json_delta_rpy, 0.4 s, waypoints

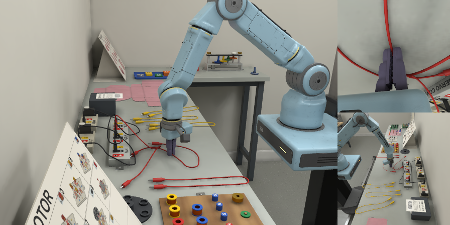R 551 81 12, 0 0 -100, 85 52 0, 2. Base. Camera 711 1104 511, -14 -93 -33, -99 14 2

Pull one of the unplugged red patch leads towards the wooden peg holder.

{"arm": {"position": {"x": -98.4, "y": 100.1, "z": 13.2}, "rotation": {"roll": 0.1, "pitch": -0.3, "yaw": 0.0}, "grip": 0.00}, "base": {"forward": 0.0, "left": 0.2, "turn_left": 0.0}}
